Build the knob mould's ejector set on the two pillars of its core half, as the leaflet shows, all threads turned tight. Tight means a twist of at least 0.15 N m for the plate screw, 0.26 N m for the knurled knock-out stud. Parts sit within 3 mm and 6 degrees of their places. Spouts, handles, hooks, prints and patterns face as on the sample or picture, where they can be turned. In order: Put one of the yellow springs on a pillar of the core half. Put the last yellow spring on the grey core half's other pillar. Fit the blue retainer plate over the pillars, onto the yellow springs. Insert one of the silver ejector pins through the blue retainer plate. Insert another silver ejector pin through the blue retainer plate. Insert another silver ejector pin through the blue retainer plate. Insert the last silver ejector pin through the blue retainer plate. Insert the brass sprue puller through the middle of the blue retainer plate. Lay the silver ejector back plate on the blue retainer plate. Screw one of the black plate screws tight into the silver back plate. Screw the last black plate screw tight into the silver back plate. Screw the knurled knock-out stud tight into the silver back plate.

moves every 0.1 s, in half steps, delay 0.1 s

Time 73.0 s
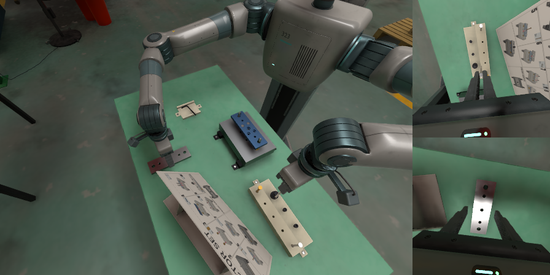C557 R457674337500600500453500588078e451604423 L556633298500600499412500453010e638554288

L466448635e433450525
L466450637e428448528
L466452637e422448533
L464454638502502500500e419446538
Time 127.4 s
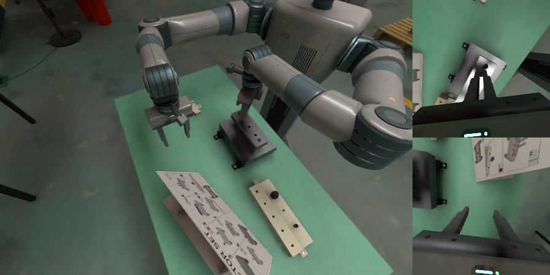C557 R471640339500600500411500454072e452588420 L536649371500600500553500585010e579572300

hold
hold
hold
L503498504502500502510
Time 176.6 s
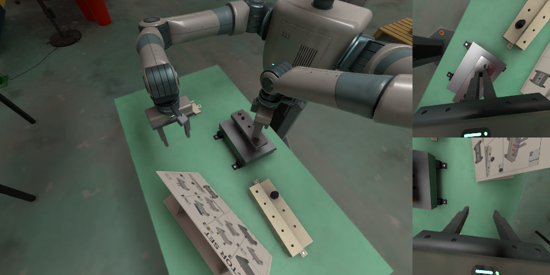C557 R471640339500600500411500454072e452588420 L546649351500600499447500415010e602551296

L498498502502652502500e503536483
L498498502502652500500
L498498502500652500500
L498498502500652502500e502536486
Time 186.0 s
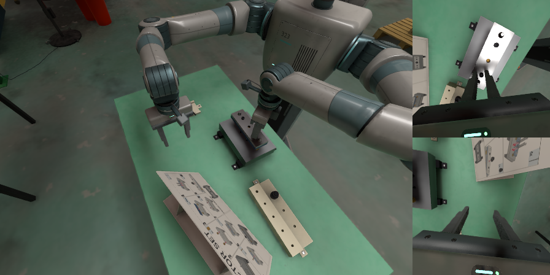C557 R471640339500600500411500454072e452588420 L546649351500600500549500587020e602566290

L502498502500498500500
L502488502500486500500
L502478502500466500500
L500478502500426500500e507474505
L502484502500390500500e507468507
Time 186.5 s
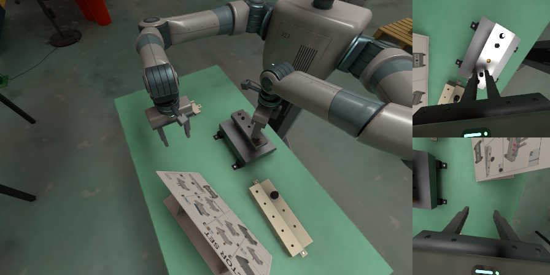C557 R471640339500600500411500454072e452588420 L546647351500600500540500592020e603564291

L502492502500364500500e504468510
L502496502500354500500e502470510
L502498502500348500500
L500498502500348500500e500470510
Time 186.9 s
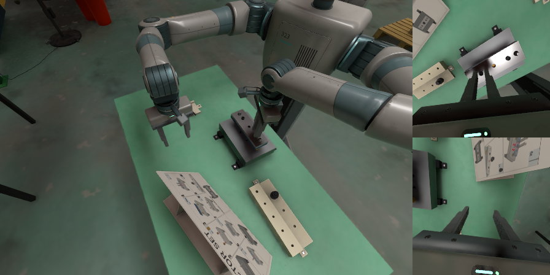C557 R471640339500600500411500454072e452588420 L546646351500600500472500596020e603558292

L500498500500346500500
L500498502500346500500e500468512
L502498500500346500500
L502498502500346500500e501466516
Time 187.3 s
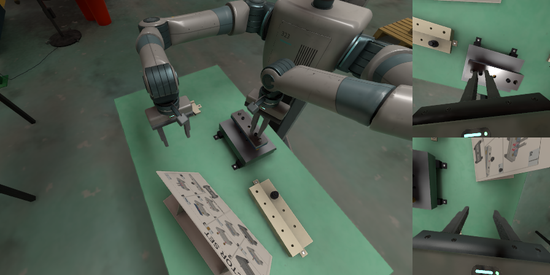C557 R471640339500600500411500454072e452588420 L546646351500600500410500544020e603553294

L502498502500346500500
L502498502500346500500e499462518
L502498502500346500500
L502498502500346500500e499460520
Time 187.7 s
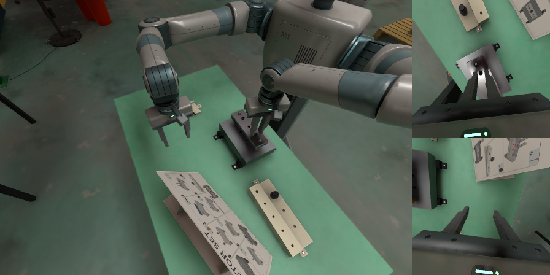C557 R471640339500600500411500454072e452588420 L546646351500600500407500464020e603547297

L500498502500346500500
L502498502500346500500e498458525
L500498500500346500500
L500498502500346500500e495454529
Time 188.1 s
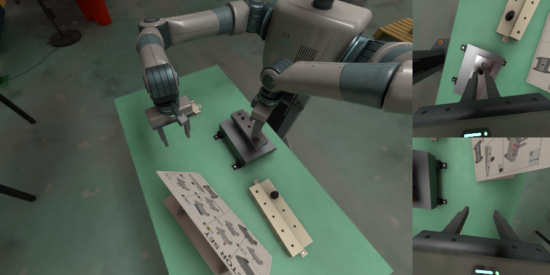C557 R471640339500600500411500454072e452588420 L546646351500600500463500407020e603540301

L502498502500346500500
L502498502498346500500
L502498502498346500500e492452540
L502498502500346500500
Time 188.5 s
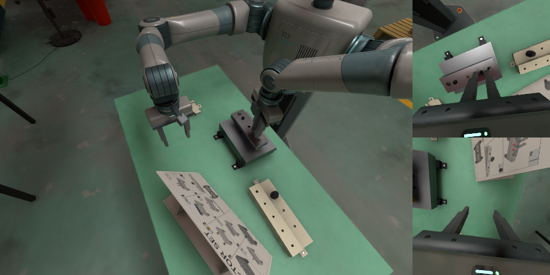C557 R471640339500600500411500454072e452588420 L546646351500600500544500410020e602533307

L502498500500348500500e490448548
L502500500500352500500
L502510500500378500500
L502520502500408500500e477488522
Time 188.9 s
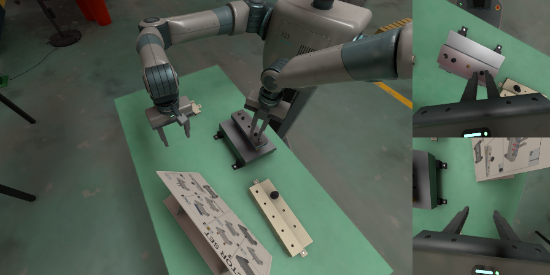C557 R471640339500600500411500454072e452588420 L546646351500600500595500470020e600524314

L502520502500446500500e483504505
Le489510496
hold
L502500502500498500480
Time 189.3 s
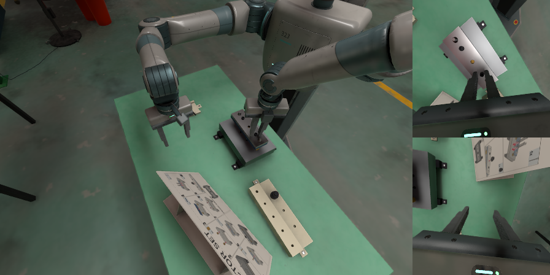C557 R471640339500600500411500454072e452588420 L546649351500600500600500501020e598524316

hold
hold
hold
hold
hold
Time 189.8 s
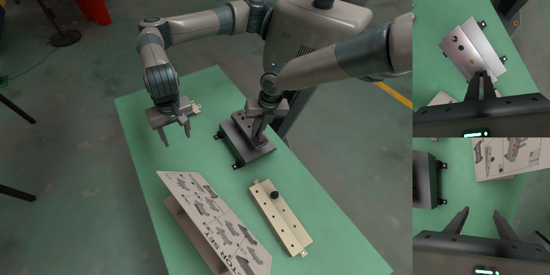C557 R471640339500600500411500454072e452588420 L546649351500600500600500501010e598525316

L498498502498542502500
L498498502498586502500
L498498502500622502500
L498498502500638502500
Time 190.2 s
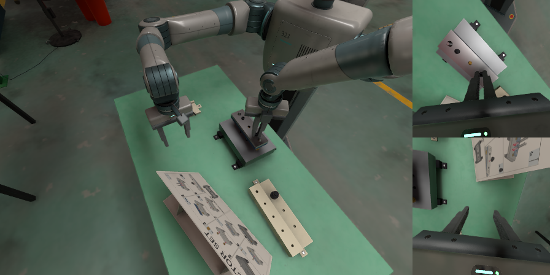C557 R471640339500600500411500454072e452588420 L546649351500600499595500469010e599528312

L498498502500642502500e511554454
L498498502500644502500
L498498502500644502500
L498498502500644500500e508552460
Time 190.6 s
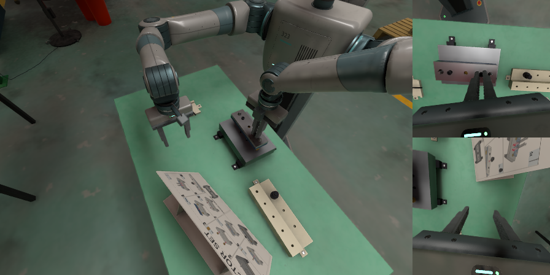C557 R471640339500600500411500454072e452588420 L546649351500600499548499412010e601535305

L498498502500644500500e506548464
L498498502502646500500
L498498502502646500500e505546471
L498498502502646502500
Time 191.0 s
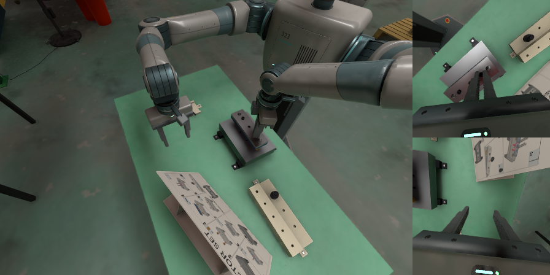C557 R471640339500600500411500454072e452588420 L546649351500600499473500404010e601542301

L498498502502644502500e504540477
L498498502500644502500
L498498502500644502500
L498498502500646502500e503540479
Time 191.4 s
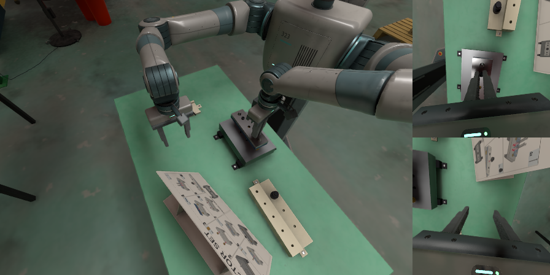C557 R471640339500600500411500454072e452588420 L546649351500600500414500449010e602548297

L498498502500646502500
L498498502500646502500
L498498502500644500500e503538481
L498498502500644500500
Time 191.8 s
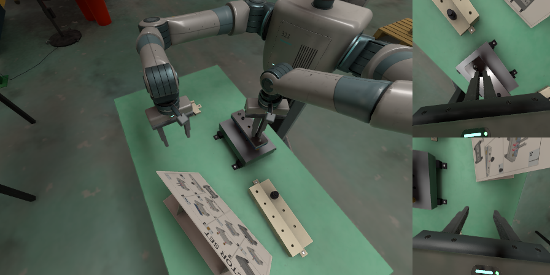C557 R471640339500600500411500454072e452588420 L546649351500600499403500523010e602553295

L498498502500644500500e500532488
L498498502500646500500
L498498502500646500500e502530488
L498498502500644500500
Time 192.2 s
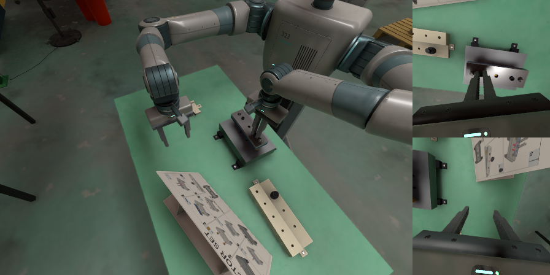C557 R471640339500600500411500454072e452588420 L546649351500600499446501584010e602558293

L498498502502632500500e500528490
L498498502502618500500
L498498502500598502500
L498498502500580502500
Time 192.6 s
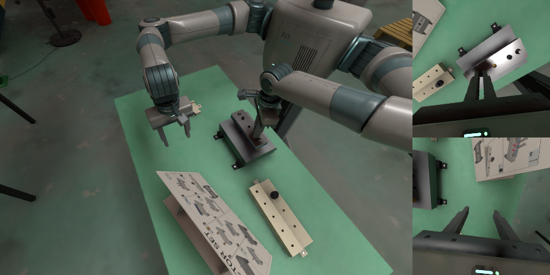C557 R471640339500600500411500454072e452588420 L546649351501600500509500600010e602562292

L498498502500562502500e501512496
L498498502500546502500
L498498502500530502500
L498498502500518502500
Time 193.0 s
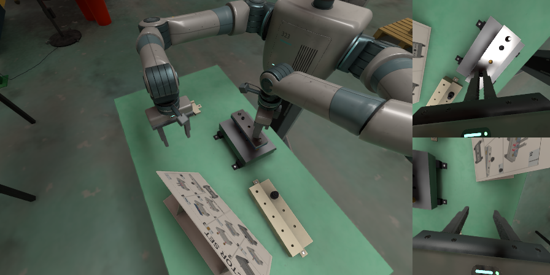C557 R471640339500600500411500454072e452588420 L546649351500600500536500593010e602563291

hold
hold
hold
hold
L498498502500504500510
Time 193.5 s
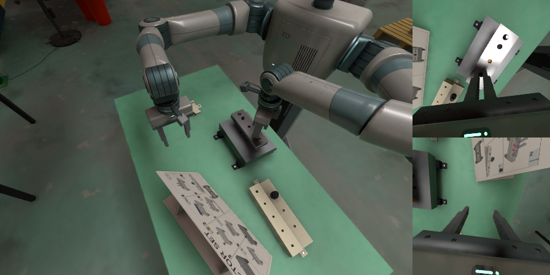C557 R471640339500600500411500454072e452588420 L546649351500600500538500592011e602563291

hold
hold
hold
hold
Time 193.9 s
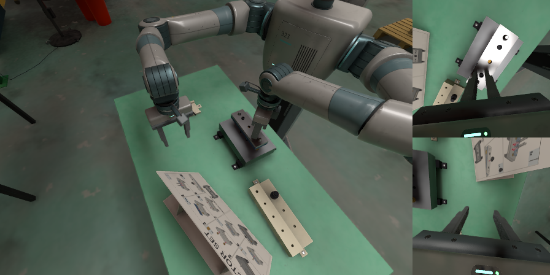C557 R471640339500600500411500454072e452588420 L546649351500600500540500592021e602563291

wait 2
L502486502
L502470500500496502500
L505450491500478502500
L509442480500456500500
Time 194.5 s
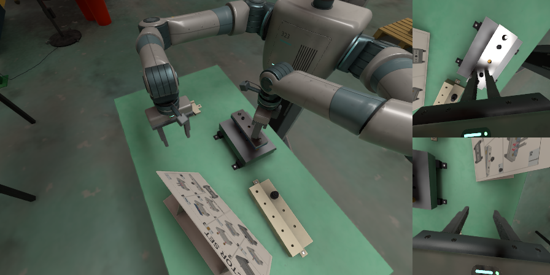C557 R471640339500600500411500454072e452588420 L546647351500600500539500592021e604561291

L514454465500426500500e546464498
L517474455500400500519e552470495
L519490446500382500500e556478493
L521498442500374500500e555486491
